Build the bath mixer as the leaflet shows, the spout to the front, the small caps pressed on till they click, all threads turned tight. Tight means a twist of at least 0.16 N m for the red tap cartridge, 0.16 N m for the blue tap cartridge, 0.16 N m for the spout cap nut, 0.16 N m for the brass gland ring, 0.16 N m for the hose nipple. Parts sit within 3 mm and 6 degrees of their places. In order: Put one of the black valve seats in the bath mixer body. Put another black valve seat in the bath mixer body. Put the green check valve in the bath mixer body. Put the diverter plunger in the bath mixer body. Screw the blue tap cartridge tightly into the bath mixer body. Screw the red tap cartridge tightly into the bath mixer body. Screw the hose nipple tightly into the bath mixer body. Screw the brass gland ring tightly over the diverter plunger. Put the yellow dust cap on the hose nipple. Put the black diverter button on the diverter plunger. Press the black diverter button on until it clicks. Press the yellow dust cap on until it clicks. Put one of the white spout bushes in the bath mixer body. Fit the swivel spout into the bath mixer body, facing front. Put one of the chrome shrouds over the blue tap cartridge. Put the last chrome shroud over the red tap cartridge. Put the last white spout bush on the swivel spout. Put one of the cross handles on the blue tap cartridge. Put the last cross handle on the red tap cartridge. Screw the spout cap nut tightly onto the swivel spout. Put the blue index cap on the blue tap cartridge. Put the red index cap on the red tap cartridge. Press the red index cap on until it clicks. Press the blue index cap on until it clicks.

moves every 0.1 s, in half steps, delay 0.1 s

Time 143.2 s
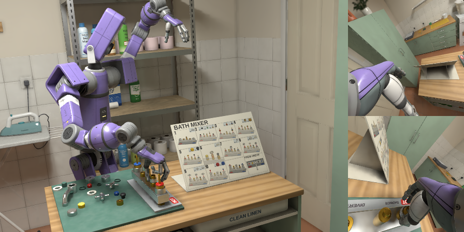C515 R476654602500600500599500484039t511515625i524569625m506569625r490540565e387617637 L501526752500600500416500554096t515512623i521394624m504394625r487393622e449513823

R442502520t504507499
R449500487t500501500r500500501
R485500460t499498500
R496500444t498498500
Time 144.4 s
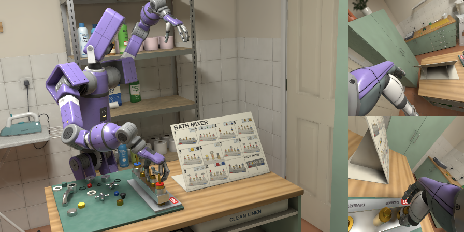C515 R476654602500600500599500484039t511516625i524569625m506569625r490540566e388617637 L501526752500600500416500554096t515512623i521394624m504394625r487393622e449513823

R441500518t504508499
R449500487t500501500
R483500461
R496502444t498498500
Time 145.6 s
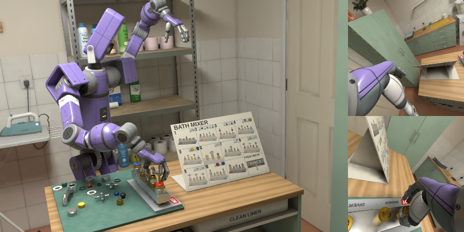C515 R476655602500600500599500484039t511515625i523569625m506569625r490540566e387617637 L501526752500600500416500554096t515512623i521394624m504394625r487393622e449513823

R442500520
R449502487t500501500
R488500461
R513490457
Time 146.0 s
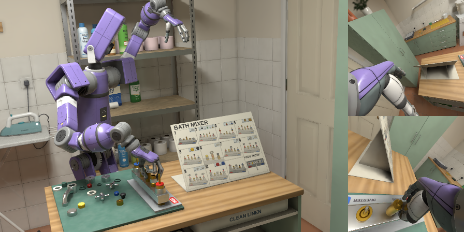C515 R469654605501600501599500485031t516525624i523570625m508573627r490541566e379620637 L501526752500600500415500553096t515512623i521394624m504394625r487393622e449513823

R521486469t499499500m498494498
R513490487m499494498
Rm500499499
hold
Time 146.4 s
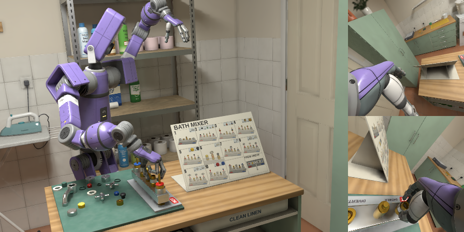C515 R472652599500600500599500484030t515524624i523570625m506569625r490541566e384616635 L501526752500600500416500554096t515512623i521394624m504394625r487393622e449513823

hold
hold
hold
hold
R512506504
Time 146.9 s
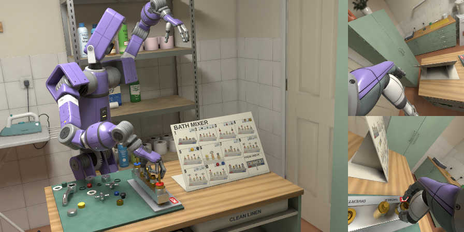C515 R472652599500600500599500484031t515524624i523570625m506569625r490541566e384616635 L501526752500600500416500554096t515512623i521394624m504394625r487393622e449513823

R525512510
R532510525
R526506538t501505500
R482500532t501508499
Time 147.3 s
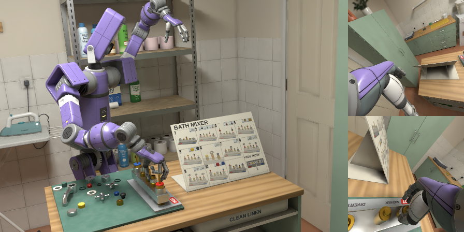C515 R476654601499600500599501484037t514518625i523570625m506569625r490541566e388617637 L501526752500600500416500554096t515512623i521394624m504394625r487393622e449513823

R438500517500494500500t500504500
R448500485500482500500t500501500
R485502457500472500500
R504502441500468500500t500499500m499498500
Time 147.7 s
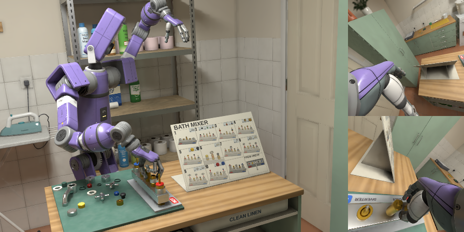C515 R469654605500600500600500490031t515525624i523570625m507571625r490541566e380619636 L501526752500600500416500554096t515512623i521394624m504394625r487393622e449513823

R507502439500466500500m498494499
R529500468500466500500i500498500m499494499
R549498500498466501500i500495500m500498500
R529498532498466501500i500498500m500501500
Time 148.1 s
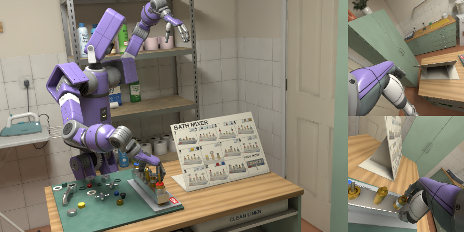C515 R472654595500600501599500516031t515524624i524571625m506569625r490541566e391610633 L501526752500600500416500554096t515512623i521394624m504394625r487393622e449513823

R494498539500468500500m500501500
R478500521502472499500t504504500
R477498498500480500500t506505500i500497500m500497500
R488496491500488500500t504503500i500496500m500495500
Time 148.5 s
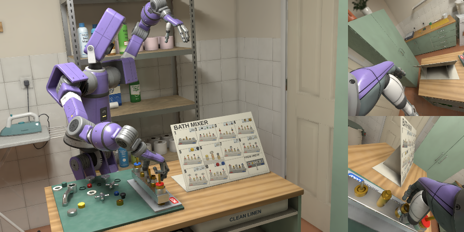C515 R473654600500600500592500539035t512520625i524569625m506570625r490541566e396608634 L501526752500600500416500554096t515512623i521394624m504394625r487393622e449513823

Rt501500500i500495500
Ri500495500m500495500
R499500498i500495500m500495500
Ri500501500m500495500
